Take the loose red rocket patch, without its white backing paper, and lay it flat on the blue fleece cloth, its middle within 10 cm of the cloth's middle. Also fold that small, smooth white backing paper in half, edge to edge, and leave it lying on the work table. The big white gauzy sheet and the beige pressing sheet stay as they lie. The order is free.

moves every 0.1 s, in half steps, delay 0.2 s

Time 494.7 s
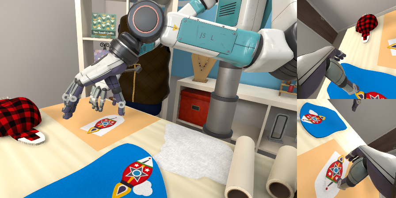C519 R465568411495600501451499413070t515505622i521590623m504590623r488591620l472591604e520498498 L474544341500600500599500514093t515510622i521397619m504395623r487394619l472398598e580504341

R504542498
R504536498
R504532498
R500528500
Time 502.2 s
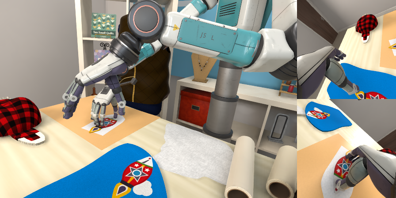C519 R466584412507600496454500411073t516502622i521589623m504593622r488589619l472589604e522500488 L475543341500600500599500514093t515510622i521397619m504395623r487394619l472398598e580504341

Rt499503500i500498500m500498500r500501500l500501500
Rt499508500i500495500m500496500r500497500l500497501
Rt500514499i500491500m500494500r500495500
Rt500515499i500492500m500493500r500495500l500495501
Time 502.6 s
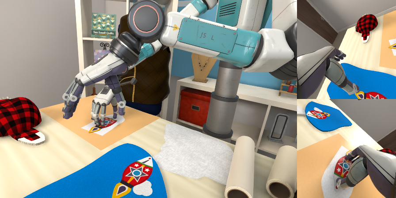C519 R466584412507600496454500411068t516505622i521585623m504592622r488588620l472588605e522500488 L475543341500600500599500514093t515510622i521397619m504395623r487394619l472398598e580504341

Rt500518499i500492500m500492501r500496500
Rt499511499m500493500r500496500l500496501
Rt499505500i500497500r500496500l500497501
R503512503499500498500t499500500m500494500r500495500l500495501
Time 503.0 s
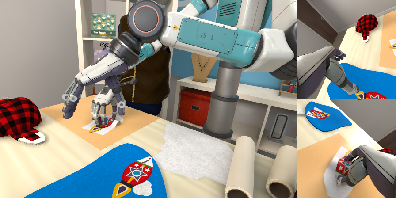C519 R466584412507600496454499411050t516517621i521577623m504588623r488582620l472583606e522500488 L475543341500600500599500514093t515510622i521397619m504395623r487394619l472398598e580504341

R503510503t499499500r500495500l500496501
R506510504500500500500t499498501r500495500l500496501
Ri500499500m500495500
Rr500497500l501497500
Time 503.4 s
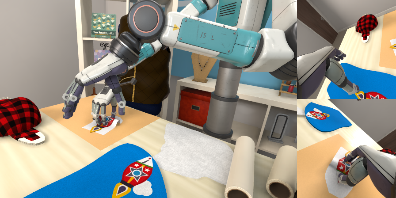C519 R465584412507600495454499411047t516518621i521575623m504585623r488577620l472578607e522500488 L475543341500600500599500514093t515510622i521397619m504395623r487394619l472398598e580504341

Rm500496500r500497500
Ri500499500m500496500
R501502502i500500499r500499500
R503506503t499497500i500503500m500498500r500503500l500503500
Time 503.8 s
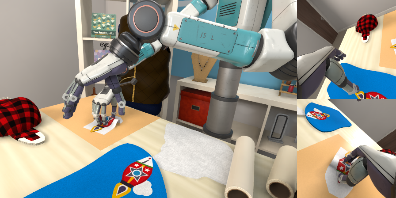C519 R466584412507600495454498411045t516518621i521574623m504583623r488573620l473574607e522500488 L475543341500600500599500514093t515510622i521397619m504395623r487394619l472398598e580504341

R504508505t499499500i500504500m500497500r500505500l500505500
R504506505i500504500r500505500l500506499
R503504503t499502500i500499500m500497500r500501500l500501500
R503502503m500495500
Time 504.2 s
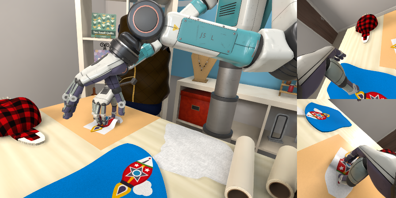C519 R466584412507600495454499411046t516517621i521577623m504581623r488576620l473578607e522500488 L475543341500600500599500514093t515510622i521397619m504395623r487394619l472398598e580504341

R503498503t500504500i500495500r500496500l500496501
R503494503t500504500m500495500
R501492502t500504500i500496500m500495500r500495500l500495501
R500490500t500504500i500497500m500495500
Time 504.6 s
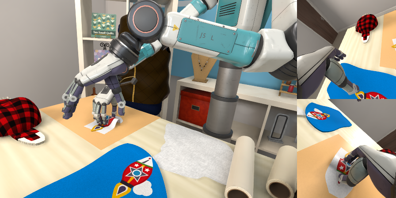C519 R466583412507600495454499411042t515519622i521574623m504577623r488575620l473577607e522500490 L474544341500600500599500514093t515510622i521397619m504395623r487394619l472398598e580504341

R499486498m500496500l500498500
R500486500t500501500i500499500m500499500r500498500l500499500
R503486501t501514497i500492499m500496499r500495500l500496500
R503486501t502527491i500485497m500492498l500495500
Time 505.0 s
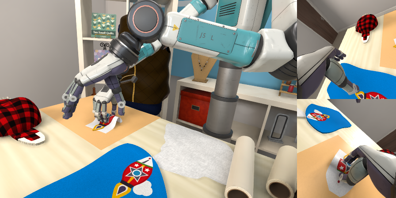C519 R466581412507600495454499411035t515522622i521572623m504572623r488572620l473573608e522500491 L474544341500600500599500514093t515510622i521397619m504395623r487394619l472398598e580504341

R500488500t503530488i499482496m500491497r500496500
Rt501517494i500489498m500493499r500496500l500496500
Rt500500501i500497500m500497500r500495500l500495500
Rt499495503i500499500m500500501r500495500
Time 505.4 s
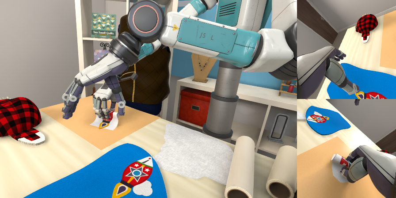C519 R466578412507600495454499411003t517544615i520560621m504564621r488567620l472568608e521499493 L474543341500600500599500514093t515510622i521397619m504395623r487394619l472398598e580504341

Rt499494503i500499500m500500501r500495500l500495500
Rt499494503
Rt499495503i500501501m500501501
Rt500496502l500499500
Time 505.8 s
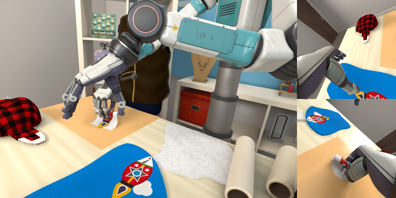C519 R466578412507600495454499411008t516539618i521560622m504563622r488561620l472563608e521499493 L474544341500600500599500514093t515510622i521397619m504395623r487394619l472398598e580504341

Rt500497501r500498500l500499500
Rm500499501l500498500
Rr500497500l500498500
Rt500500501m500499500
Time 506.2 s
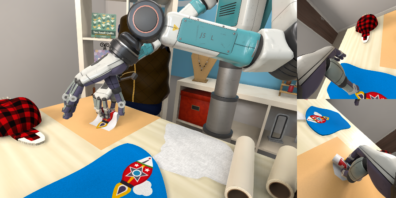C519 R466579412507600495454499411014t516533621i521561623m504563623r488559620l472560608e521499493 L474544341500600500599500514093t515510622i521397619m504395623r487394619l472398598e580504341

Rm500499500l500499500
Rl500499500
Ri500499500m500499500r500499499l500498500 Lt500499500i500501500m500501500r500501500
R500488500498502496500m500499500r500498499 L503498503510500504500t500496500i500504501m500504500r500504500l500503502
R500472496495502493500t500501500 L507498506525500507500t500493500i500507502m500507500r500507500l500505503
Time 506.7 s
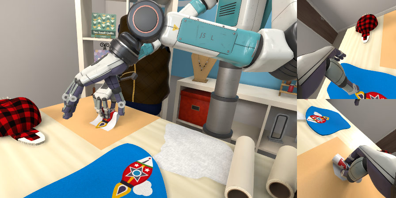C519 R466579412507600495454499411014t515532622i521561622m504562623r488557620l472558608e521499493 L474544341500600500599500514093t515510622i521397619m504395623r487395619l472398598e580504341

R501460493493504492500i500499500m500499500r500499500 L509498507534498510500t500490500i500509503m500510500r500510500l500507504
R501458491492504490500 L508498510537498511500t500489500m500511500r500511500l500508504
R499456492488506486500i500499500r500499500l500499500 L508498510536498509500t500489500i500506501m500511500r500511500l501509504
R501452487484508481500t500502500i500499500m500499500 L508498510534498510500t500488500i500507501m500511500r500511500l501509503
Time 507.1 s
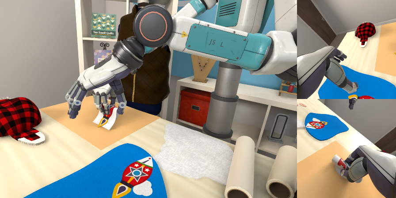C519 R466571411513599490452498413013t515533622i521560622m504561623r488555619l472557608e520498495 L476543343493597523599504515079t515500622i521406622m504405623r488405620l472406602e584505341

R502450484482510477500 L508500510535498512500t500490500i500509501m500511500r500511500l500510503
R505448481479510476500i500499500 L508500510537498511500t500493500i500510501m500512500r500511500l500510503
R507448480479510476500i500498500r500499500 L508500510537500511500t500494500i500511500m500512500r500511500
R508450477479510476500m500499500l500499500e497496503 L509500511534500510500t500495500i500511500m500512500r500511500l500507501
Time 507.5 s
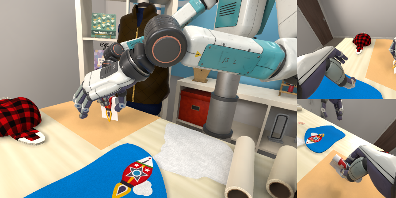C519 R467560406527593476445494417011t516534622i521560622m504560623r488555619l472556607e519497497 L477543346485587548598507518055t515488622i521415623m504419623r488419620l472418606e588507342

R506452478479510476500 L509500511534498510500t500495500i500510500m500511500r500511500l500508501
R507456480479510476500t500502500r500499500 L508500510535498512500t500494500i500510500m500505500r500506500l500505501
R507460480481510475500i500499500 L509502511537498511500t500493500i500505500m500504500r500504500l500506500
R508464482483508479500m500499500r500499500 L509502511536498509500t500492500i500506500l500505500
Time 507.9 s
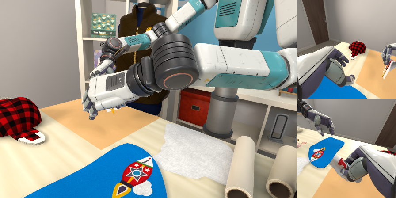C519 R469549401541582459437493422010t516534622i521559622m504559623r488554619l472555607e519497497 L478542350478569569597510521036t515481622i521428623m504432623r488432620l472427608e590510347

R506468482484508481500i500498500r500499500l500499500 L507504512534500510500t500496500
R506470482484508481500t499502499 L507502512534500510500t500495500
R506470482484508481500m500499500r500499500 L507502512536498509500t500496499i500503500m500501500
R506472482484508481500r500499500l501499500 L508502514537498511500t500497500i500499500m500499500
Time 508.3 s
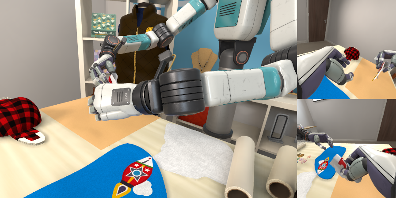C519 R471542397549570448432494427008t516535622i521558622m504558623r488553619l472555607e520498496 L480542352473549583596512524026t515475622i521434623m504434623r488433620l472431608e589513352

R507474484484508481500 L508502514535500512500t500498500i500499500m500499500
R505476485484508481500 L508502514534500510500i500499500
R505476485484508481500 L508502514534498510500
R507478484486508482500 L508504514534498510500
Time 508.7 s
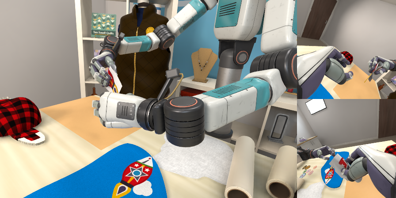C519 R472535392556553436426496432007t515536622i521557622m504557623r488552620l473554607e522501494 L481542356469520593595512529022t516471622i521434623m504433623r488433620l472431608e585517360

R505482485486508482500 L506504515534500510500
R505486485484508481500 L506502515536500509500
R504490490488506486500 L505502511525498507500
R503496497 L502500506510500504500
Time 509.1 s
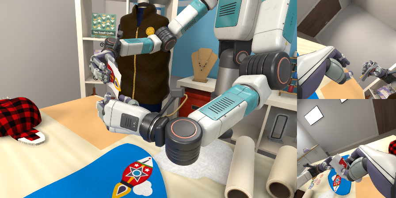C519 R473531389558537427422499437007t515536622i521557622m504557623r488552620l473554607e525503492 L483541359468492594594511533022t516471622i521434623m504433623r488433620l472431608e580519366

hold
hold
L514502514510492492500
L527502530517482484500
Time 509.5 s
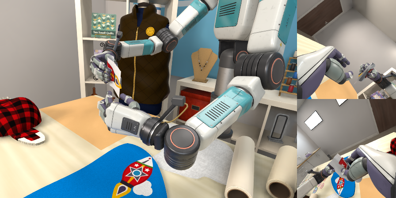C519 R474530388558534426421500438007t515536622i521557622m504557623r488552620l473554607e526504491 L483541360468486594593511534022t516471622i521434623m504433623r488433620l472431608e579519367

L528500536521478483500
L518498534524478484500e569518552
L509502533524480484500e563510539
L505500533522482485500e555504529
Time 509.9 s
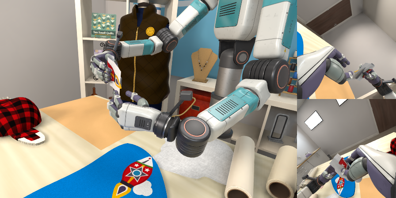C519 R474530388558534426421500438007t515536622i521557622m504557623r488552620l473554607e526504491 L487541366452478585588494548022t516471622i521434623m504433623r488433620l472431608e595524379

L494490533513488490500e534500514
L484486530t499499500i500501500m500501500r500501500l500501500e513498499
L485488521e502500495
L490492513e499500498
